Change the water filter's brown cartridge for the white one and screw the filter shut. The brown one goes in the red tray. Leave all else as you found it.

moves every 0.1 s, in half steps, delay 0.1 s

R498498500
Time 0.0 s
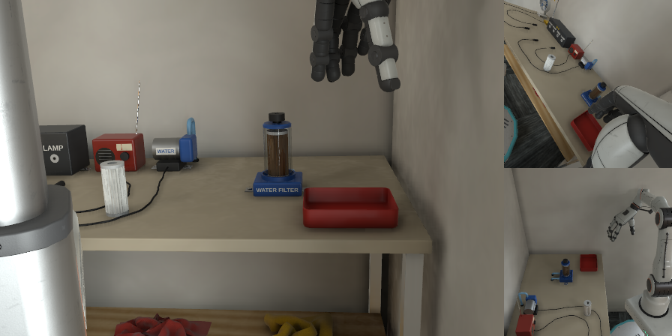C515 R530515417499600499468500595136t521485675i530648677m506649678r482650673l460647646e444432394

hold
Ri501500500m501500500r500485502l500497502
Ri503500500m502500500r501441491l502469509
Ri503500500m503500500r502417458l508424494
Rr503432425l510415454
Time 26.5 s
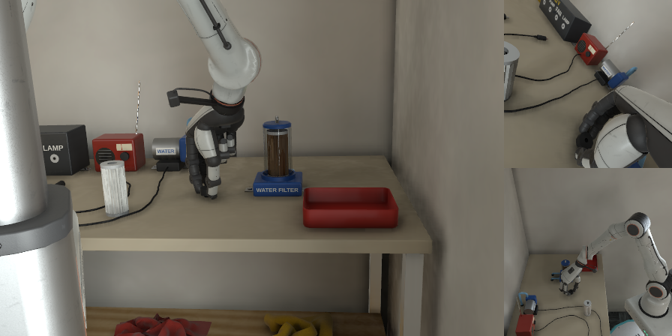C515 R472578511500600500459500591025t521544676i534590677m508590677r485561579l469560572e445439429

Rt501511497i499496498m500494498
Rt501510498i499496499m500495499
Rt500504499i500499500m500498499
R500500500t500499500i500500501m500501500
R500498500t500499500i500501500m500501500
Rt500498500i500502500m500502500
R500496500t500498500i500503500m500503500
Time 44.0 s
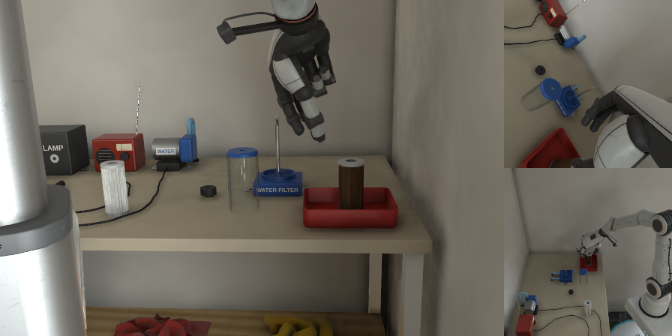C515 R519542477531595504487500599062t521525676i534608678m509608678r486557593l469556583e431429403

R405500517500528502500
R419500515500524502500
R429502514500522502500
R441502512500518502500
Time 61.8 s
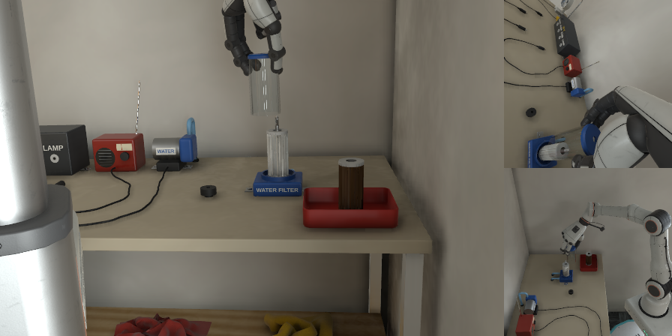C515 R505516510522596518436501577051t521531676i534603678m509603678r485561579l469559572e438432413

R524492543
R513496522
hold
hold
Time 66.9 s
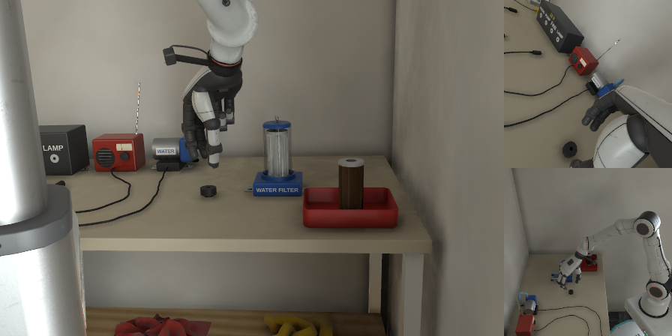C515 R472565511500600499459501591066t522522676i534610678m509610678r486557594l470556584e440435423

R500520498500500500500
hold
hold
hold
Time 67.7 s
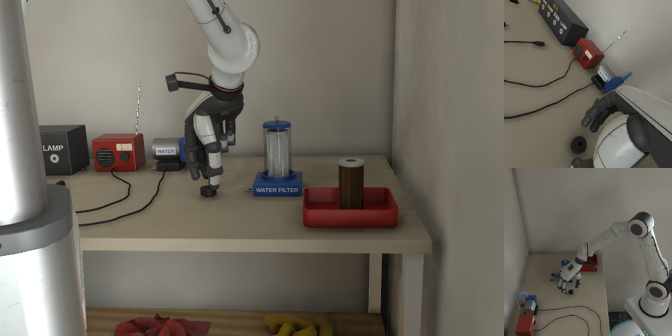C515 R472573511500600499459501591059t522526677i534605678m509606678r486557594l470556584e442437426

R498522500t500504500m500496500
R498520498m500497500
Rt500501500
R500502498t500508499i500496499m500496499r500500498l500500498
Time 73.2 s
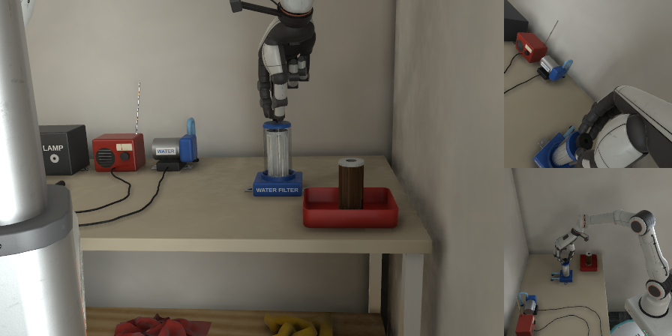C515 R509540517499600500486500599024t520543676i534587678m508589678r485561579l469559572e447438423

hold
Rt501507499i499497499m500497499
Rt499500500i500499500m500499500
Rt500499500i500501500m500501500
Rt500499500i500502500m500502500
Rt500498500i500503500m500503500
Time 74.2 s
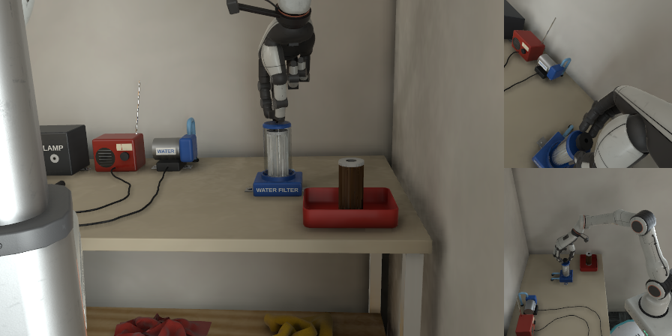C515 R509541517500600500487500599039t520535676i534595678m508596678r486559582l469558574e447437422

Rt501500500r500499508l500499505
R497496506r500499506l501500504
R496494517r500501505l501500502
R489494520r500500503l501500502
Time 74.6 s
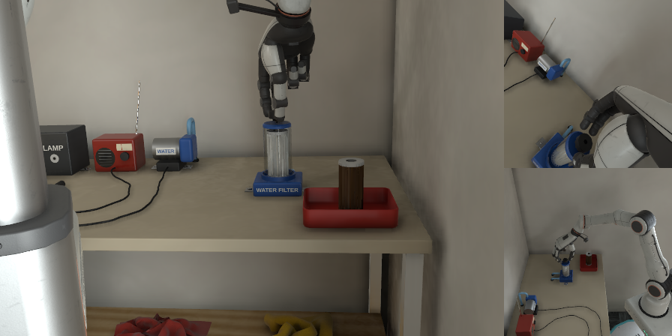C515 R509541518500600500487500599044t521534676i534599678m508599678r486557590l469557581e447437423

R474498518m501500500r500500503l500500502
R466498521l500500502
R469498528t502507499
R479498509t502510499l501499501
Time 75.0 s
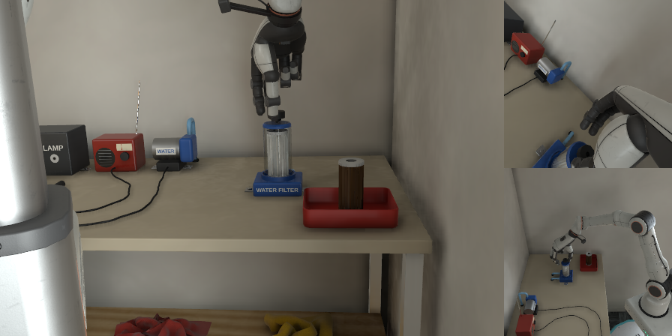C515 R505540522500600499487501599052t521526677i534599678m509599678r486557594l469556583e446437424

R485498464t499512499l501499501
R490498429t498509499
R497498416t499501500
R503498445t500497500
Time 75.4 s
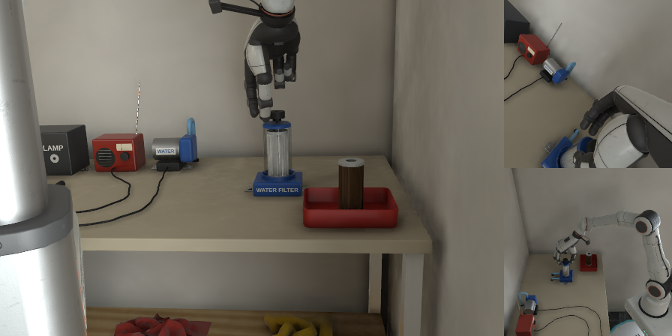C515 R502540514501600500487500599040t522538676i534599678m509599678r486557594l470555585e442435419

R510500499
R526502525t500498500m498494498
R545502520m498494498
R555500507
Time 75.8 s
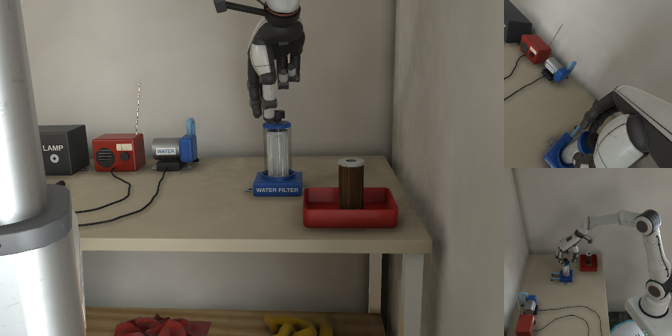C515 R505540513500600500486500599046t522534676i534599678m510604679r486557594l470555585e443434418

R557500502m498491498
R549500491m499491498
R540500470i498494499m500498500
R522500483500502498500i497490498m501502501
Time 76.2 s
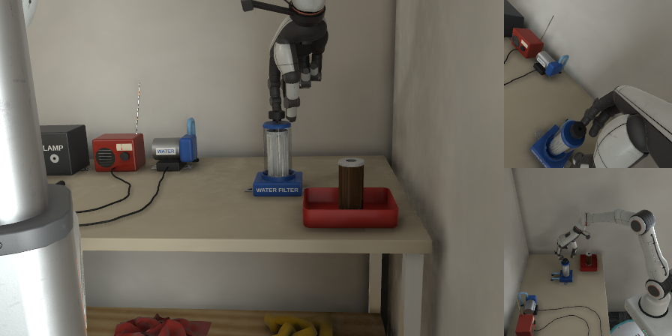C515 R517540512500600500487500599047t522534676i535610679m508595677r486557594l470555585e450438421

R501500526i498485498m501504501
R480500565i499486498
R470498579
R471500554i501502500
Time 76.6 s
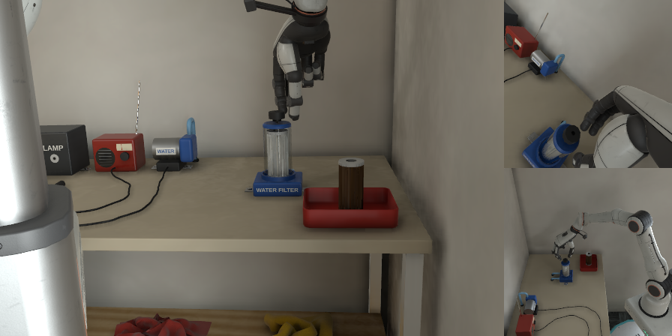C515 R516540521500600500487500599041t522534676i533595677m509599678r486557594l470555585e452440425

R482500504i501505501
R481498476
R472500471t504503500
R461498483t505502500
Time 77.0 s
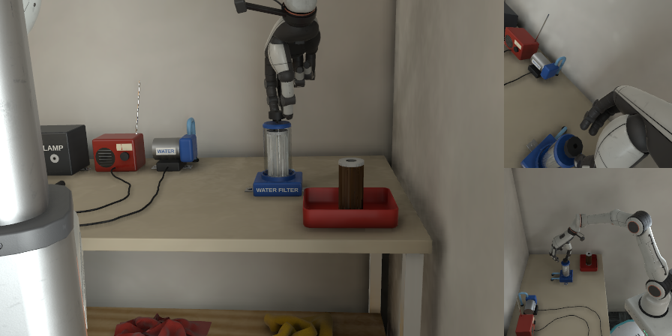C515 R512540522501600500487500599045t517532676i534598678m509599678r486557594l470555585e450440426

R458500500t506503500
R462498517t507505500
R472498530t505508500
R481498509t502509499
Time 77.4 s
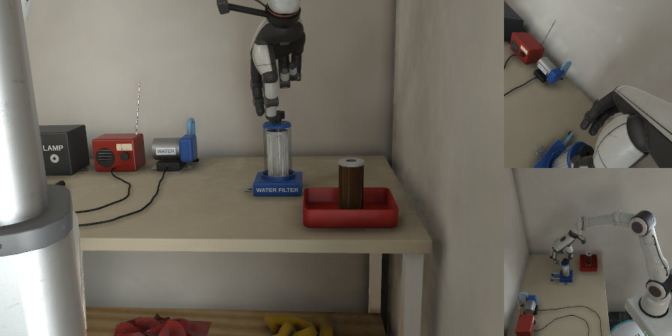C515 R505540522500600500487500599049t524528677i534599678m509599678r486557594l470555585e445437423

R485500462t499510499
R490498427t498506499
R497498416t497499500
R505498445t497496500
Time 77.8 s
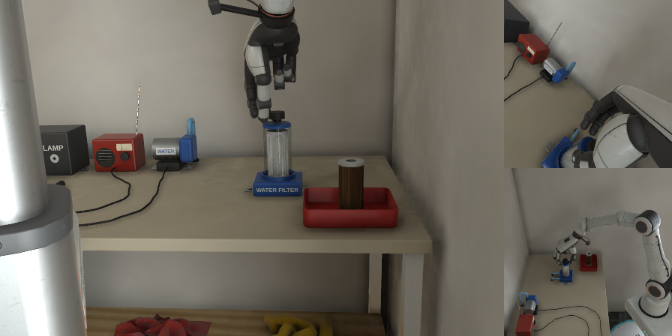C515 R502541514501600500487500599039t524538676i534599678m509599678r486557594l470555585e442434419

R512500498
R526502525m499493498
R545500520m498493499
R555500507m498493499
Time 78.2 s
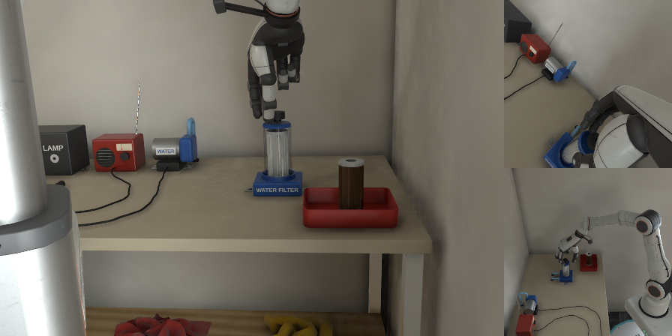C515 R505540513500600500486500599046t522534676i534599678m510604679r486557594l470555585e442434418

R559500502m498490498
R549500491m499491497
R541502472i498493499m500498499
R522502483i498489498m501503500
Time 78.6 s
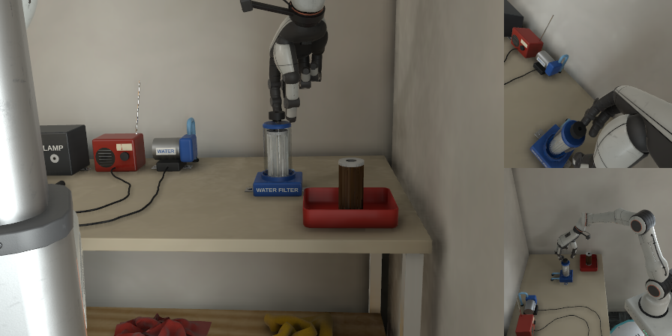C515 R516540513500600500487500599046t522534676i535609679m508595677r486557594l470555585e449438422

R499502526i499485498m501504501
R480500565i500487498
R470498581i500493499
R473500552i500501500
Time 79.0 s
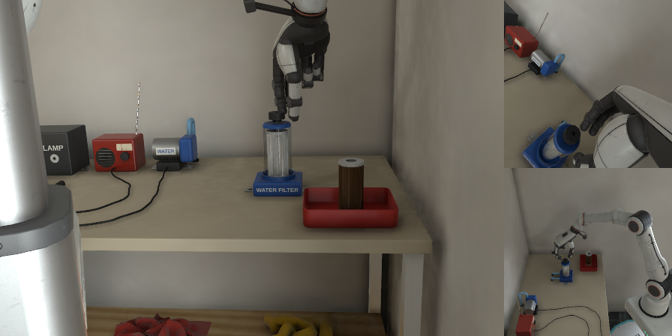C515 R516541520500600500487500599041t522534676i533594677m509599677r486557594l470555585e452440425

R481498507i501505501
R481498476
R472500473t504502500
R464500485t505502500i500501500
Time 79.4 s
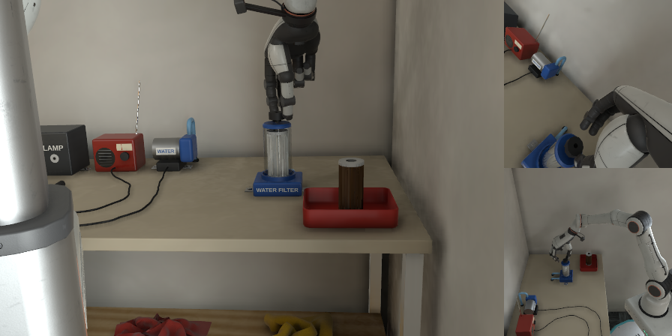C515 R512541521501600500487500599045t517532676i534598678m509599678r486557594l470555585e450440426

R460498501t506503500
R462498517t506505500
R472500530t505507499
R479500509t502509499
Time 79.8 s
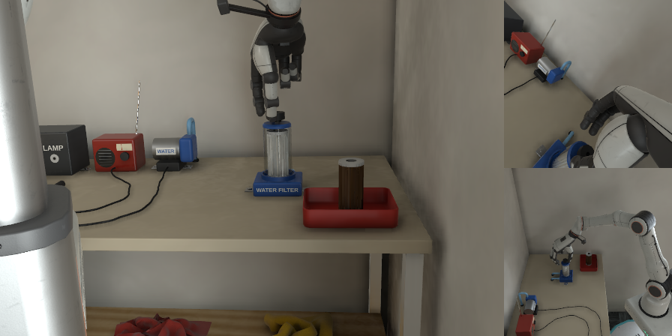C515 R505541522500600500487500599050t524528677i534599678m509599678r486557594l470555585e446437423

R485498464t499510498
R490496427t498507499
R497498416t497499500
R505500445t498496501
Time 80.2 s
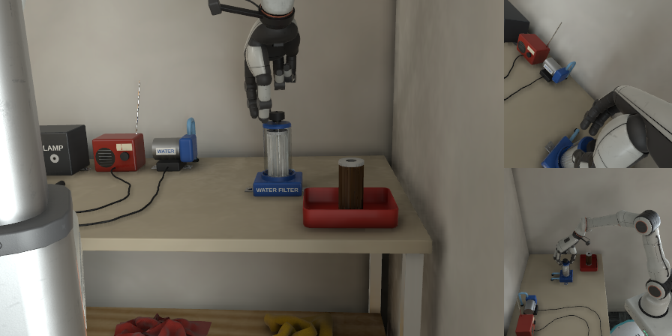C515 R502541513501600500487500599040t524538676i534599678m509599678r486557594l470555585e442434419

R512500498t498496501
R526502525m499493499
R545500520m498494499
R555500507m498493499
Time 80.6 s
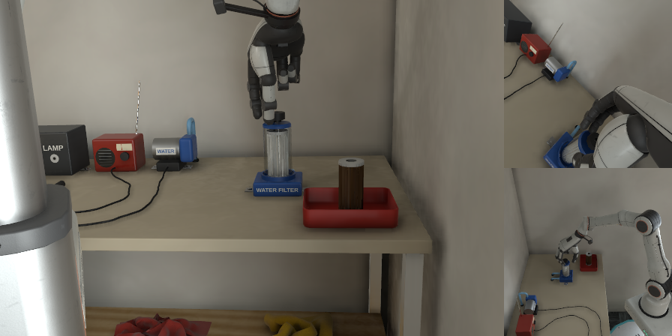C515 R505541513500600500486500599047t521534677i534599678m510604679r486557594l470555585e443434418

R557502502m498490498
R551500491m499490498
R540500470i498493499m500498499
R522500483i498489499m501503500
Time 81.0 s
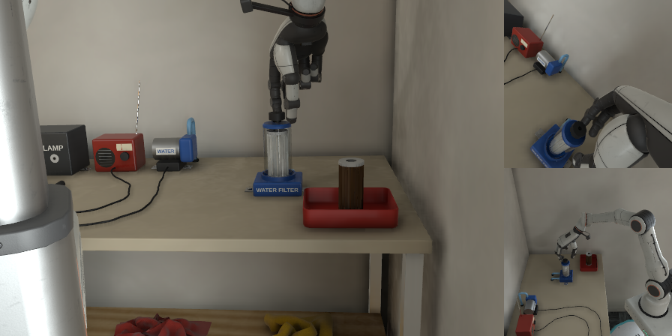C515 R516541513500600500487500599047t521534677i535609679m508595677r486557594l470555585e450438422

R499502526i498484499
R480502565i499486498
R470500581i500493499
R471498554i501502500
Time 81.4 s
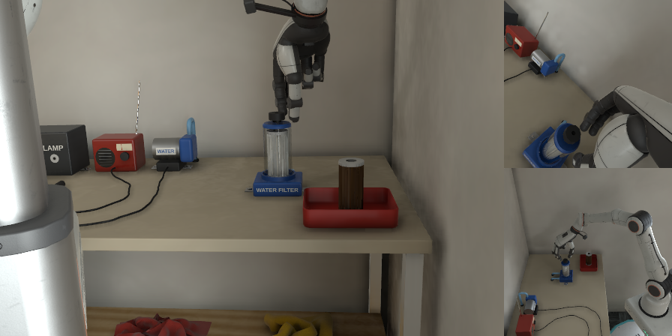C515 R515541522500600499487501599041t521534677i533593677m509599677r486557594l470555585e452441427

R481498507i501505501
R482498474
R472498471t505503499i500503500
R472500475
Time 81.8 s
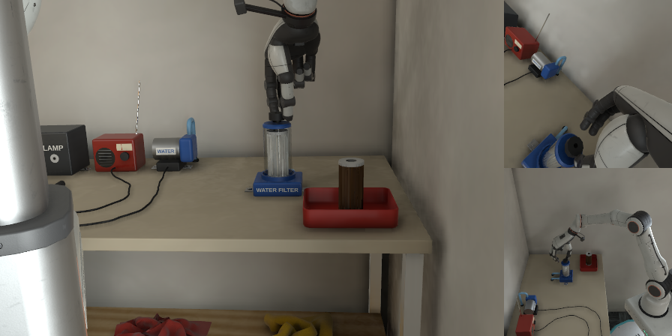C515 R511541521501600500487500599045t517532677i534598678m509599677r486557594l470555585e449439425

R484502474t506503500
R495502478t505503500
R500500488t501501500
Rt498499500
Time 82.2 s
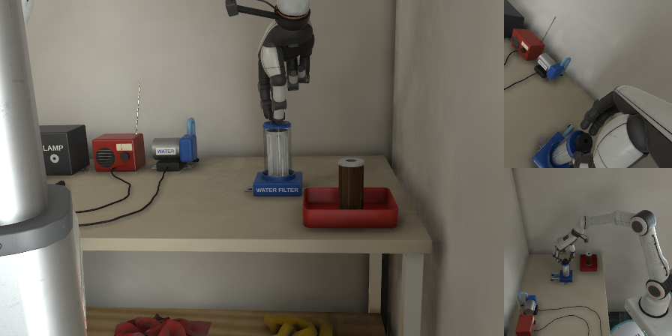C515 R509542517501600500487500599043t524535676i533599678m509599677r486557594l470555585e447437422

hold
R498498498
R497496504
R494494519
R485496524
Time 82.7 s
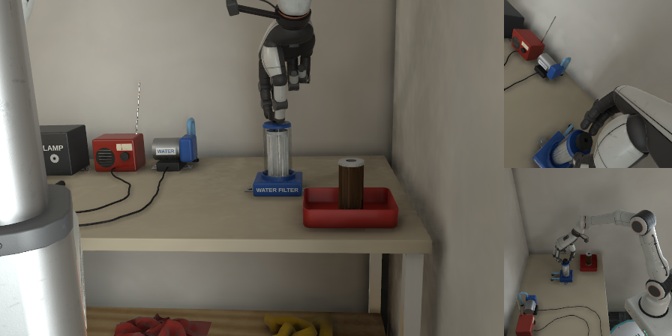C515 R509541518500600500487500599044t521534676i533599678m509599677r486557594l470555585e447438423

R472498518
R466498519
R471496528t502506499
R481498509t501509499
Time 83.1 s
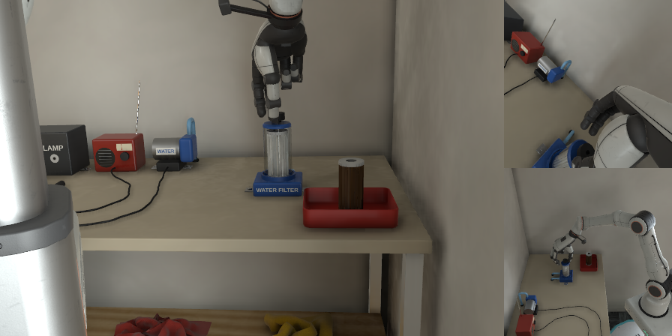C515 R505541521500600499487501599050t520527677i533599678m509599677r486557594l470555585e446437424

R485498464t499511499
R492496426t499508499
R497496416t500501500
R505500445t500497500
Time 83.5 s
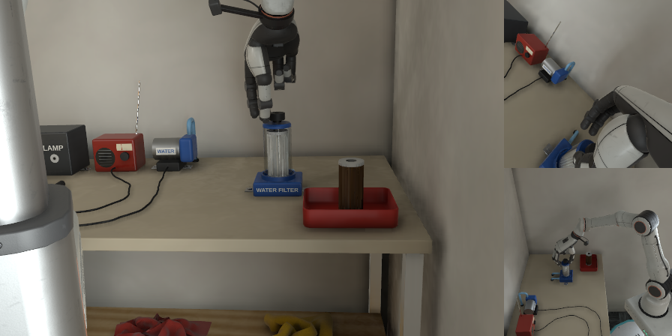C515 R502541516501600500487500599041t522537676i533599678m509599677r486557594l470555585e442434419

R512500496
R526502525
R543502518m498495499
R555500507m498494499
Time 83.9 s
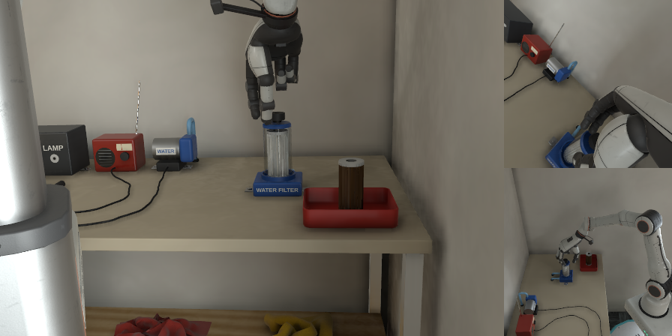C515 R505541513500600500486500599046t522534676i533599678m510604679r486557594l470555585e444435420

R557500502m498491498
R549502491i500498500m499491498
R540502470i499493499m500498499
R522500483i498489499m501502501
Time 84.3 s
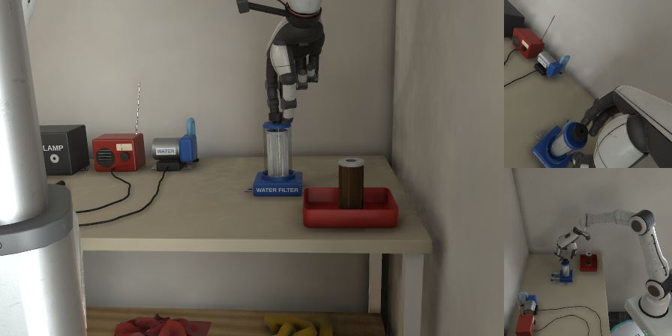C515 R515541514500600500487500599047t522534676i535608679m508597677r486557594l470555585e449438422

R501502526i499484498m501503501
R480502565i499485498
R470500579i500492498
R473498552i500501500
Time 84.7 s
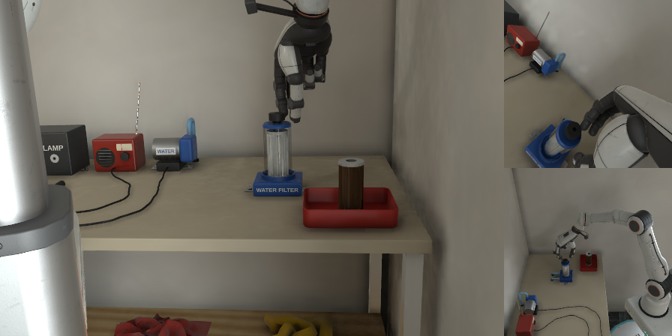C515 R516541518500600500487500599042t522534676i533595677m509599678r486557594l470555585e452440425

R480498505i501505501
R481498476i501506501
R472498473t504503500
R464498485t506503500
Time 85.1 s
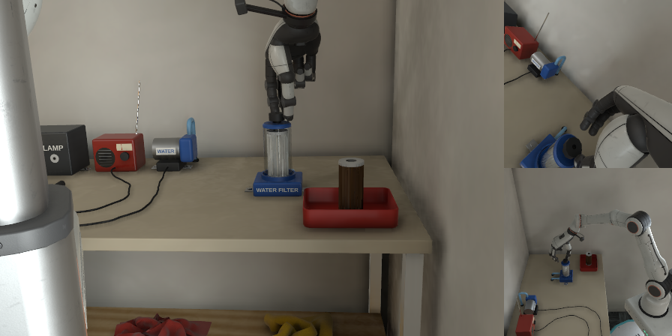C515 R512541522501600499487501599045t517532676i534598678m509599678r486557594l470555585e450440426

R458500500
R460500515t507505500
R471498528t505508500
R481498509
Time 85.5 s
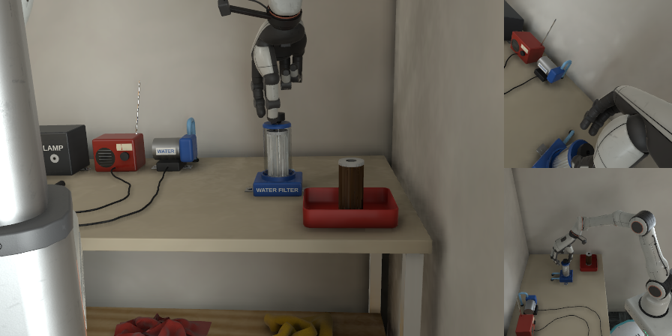C515 R505541521501600500487500599049t523529677i534599678m509599678r486557594l470555585e445437424

R485498464t499508499
R492498426t497503499
R499498415t497498500
R505500447t497496500
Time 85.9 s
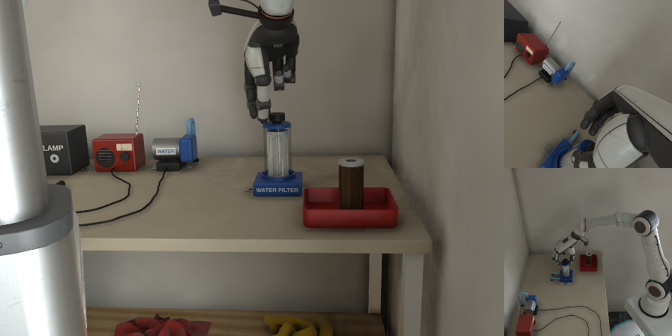C515 R502541516501600500487500599040t524538676i534599678m509599678r486557594l470555585e442434419

R510500497
R525502523
R545500520m498494498
R555500507
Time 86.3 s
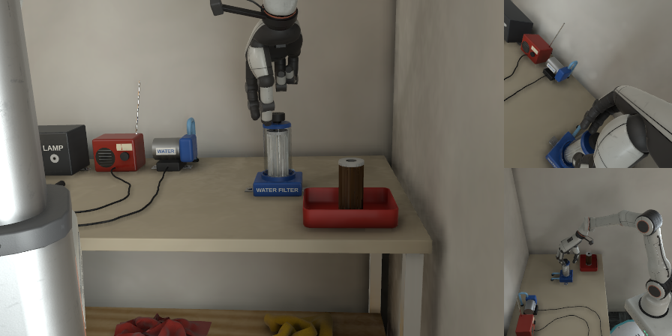C515 R504541512500600500486500599046t521534676i534599678m510603679r486557594l470555585e443434418

R557500502m498490498
R551500491m499490498
R541500472i498493499m500497499
R524500485i497489499m501502500
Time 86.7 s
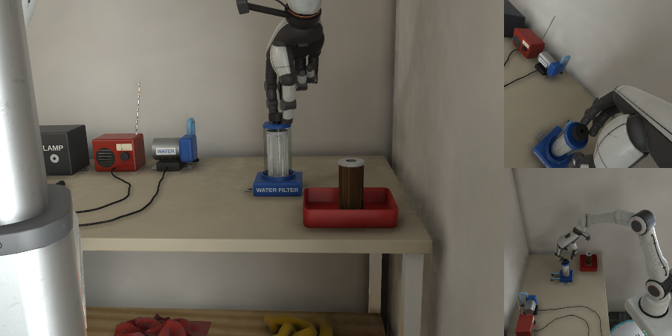C515 R515541513500600500487500599048t521534676i536610679m508596677r486557594l470555585e450438422

R505500526i496482498m501504501
R477502541i497481498
R449502523i499489498
R447500499i501501500
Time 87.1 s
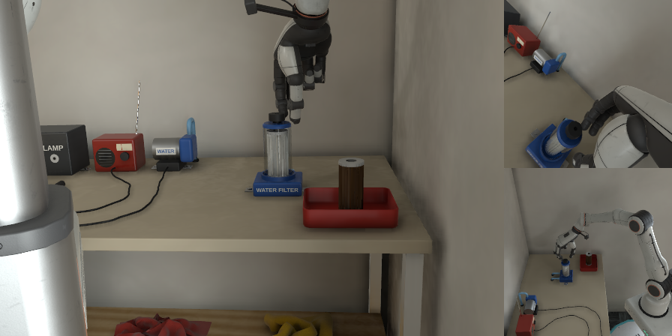C515 R514542517500600499487500599042t521534676i532594677m509599678r486557594l470555585e449438423

R473498494i501504500
R494498497i501505501
hold
hold
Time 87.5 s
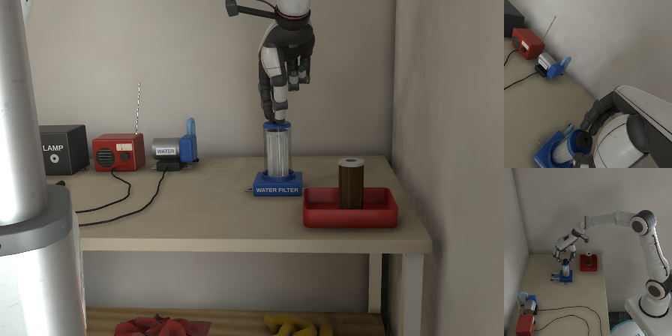C515 R509542517501600500487500599043t521534676i533597678m509599678r486557594l470555585e447437422

Ri500501500
Rt500503500i500497500m500497500
Rt500508500i500491500m500492500
Rt500511500i500488500m500488500
Rt500511500i500494500m500489500
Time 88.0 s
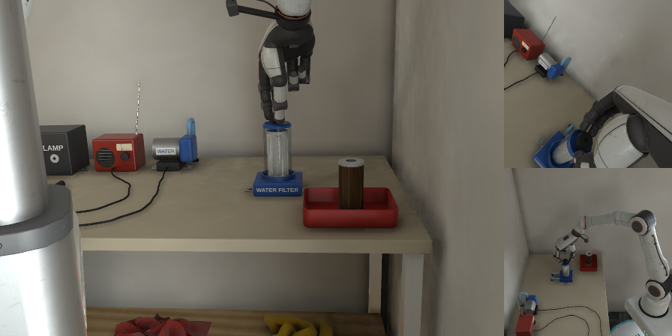C515 R509542517500600500487500599033t521539676i534593678m509594678r486557594l470555585e447437422

Rt500501499i500498499m500499499
Rt502517494i498491496m499492495r500500497l500501498
Rt503533487i497482494m499484492r500500496l501500496
R498498498t504541483i497478492m499479490r500500496l501501496
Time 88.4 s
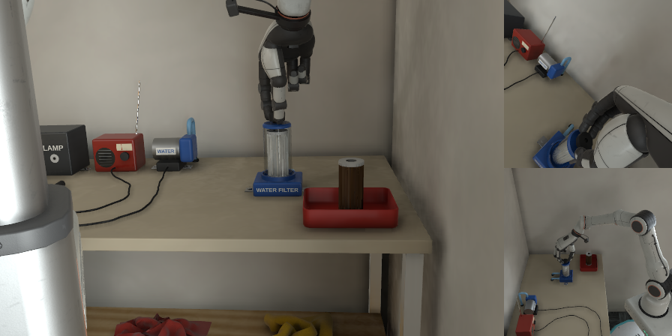C515 R509542517500600500487500599025t522544676i534590678m509591677r486557592l470556583e447437422

R498496498500504500500m499480491r500500496l501501496
R498496500500530500500t504541483i496477492m499479491r500500496l501501496
R498496500500554500500t504540483r500500496
R498496498500558498500r500501496l500501497
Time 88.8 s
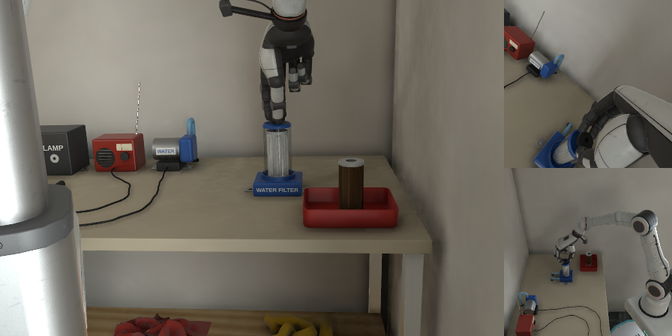C515 R509542517499600500503500600023t519545675i534588677m508590677r486557587l470557578e445436421

R500498498500552498500t509541483i496479493r500501496l500501497
R502498498500548498500
R502498498500542498500t512541483m499478491r499501497l500501497
R502498498500536498500t513540483r499501497
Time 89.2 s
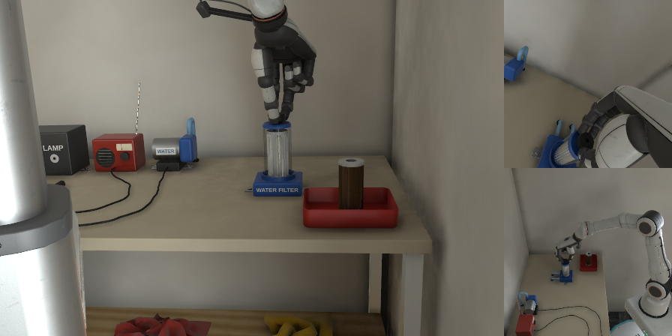C515 R509542517499600500540500592022t515545675i534586678m509590677r486558583l470558575e437433418

R502498498498534498500t514539484i496482493r499502498
R502498498498534498500t515537485m499479491r500502499l500501499
R501498496498534498500i496483493m499480491r500502499
R501498496498534500500t515536486i496483494r500502499
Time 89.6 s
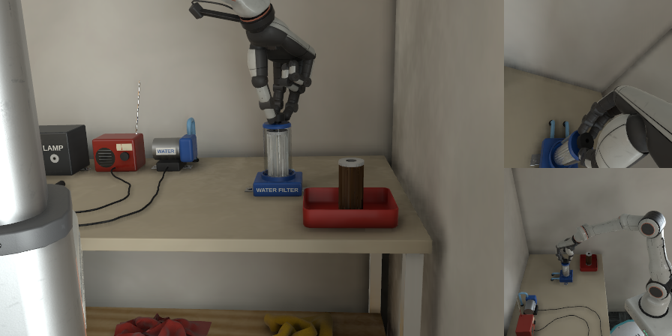C515 R509542517500600500561500579022t515545675i534586677m508590678r486560580l469559572e434432417

R501498496498536500500t516536486
R501498496498536498500
R501498496498540498500
R501498496498548500500
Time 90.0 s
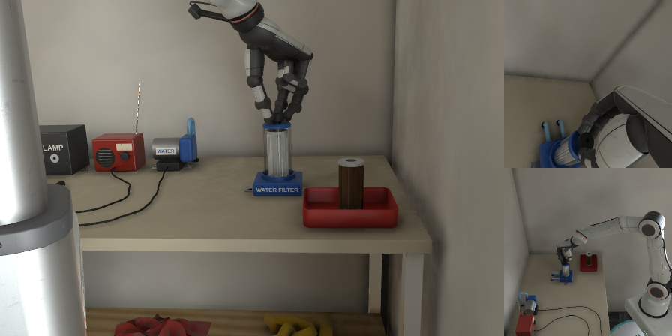C515 R509542518500600500579500562022t515545675i534586677m508591678r486561580l469560572e432431418

R501498494498552500500t517536486
R501498494498536500500
Rt520536486
hold
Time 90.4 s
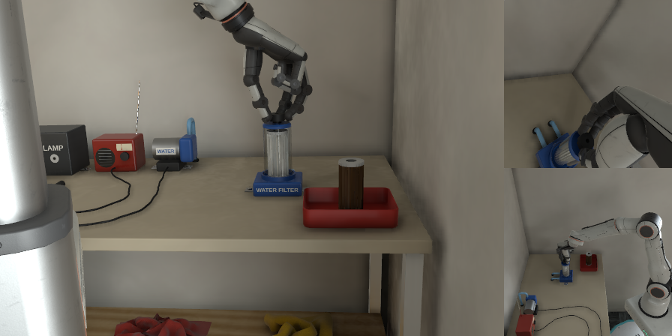C515 R509542518500600501592500539022t514545675i534585677m508591678r486561580l469560572e431432421

hold
R501498494t512520494i497491497m500488496
R501496494t501502500i500499500m500499500
Rt500499500i500501500m500501500
R501496494t500499500i500502500m500501500
R499496494t501499499i499502499m500502499
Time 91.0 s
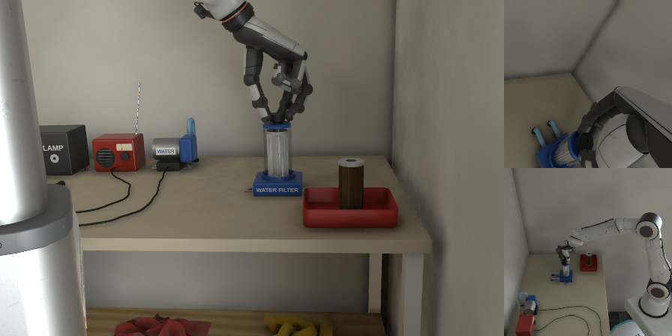C515 R509541518500600500593500538026t513543675i535588678m508593678r486561580l469560572e432432421

R499494494t501498500m500503500
R497490496t503492501i499508500m500508500r500499502l500499502
R498484498t505487501i499515500m500512500r500499505l501497507
R498476500t505484501i499521500m501516500r500495507l500498505
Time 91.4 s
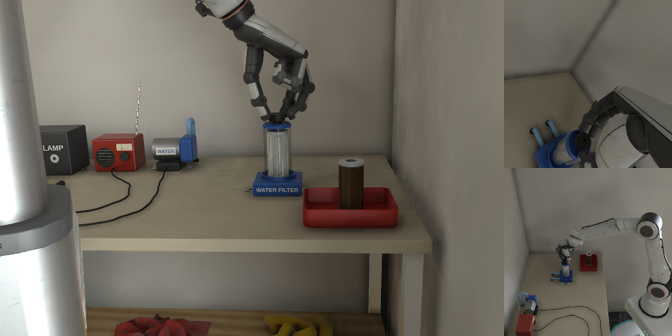C515 R509540517500600500593500537033t515540675i535592678m508597678r486561580l469560573e431432421

R498468498t504486500m501513500r500498509l501498508
R492448489502500498500t502491500i500507500m501506500r500500505
R485432478505500495500t502496500m500501500r500501505l501498504
R470432458509500493500l501500502
